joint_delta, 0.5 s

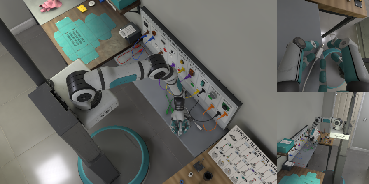R joints 23 90 75 121 -50 88, 406 -326 42, -45 -52 -73, -57 79 -21, 44, tips 0 -30 146, 29 -9 146, 18 24 147, -18 24 147, -28 -9 147. Torso joints 956. Base. Camera -69 -649 1692, 25 38 -89, 75 -66 -7

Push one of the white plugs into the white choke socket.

R505524477494502501501t500500500i500500500m500500500r500500500l499500500 B500500500
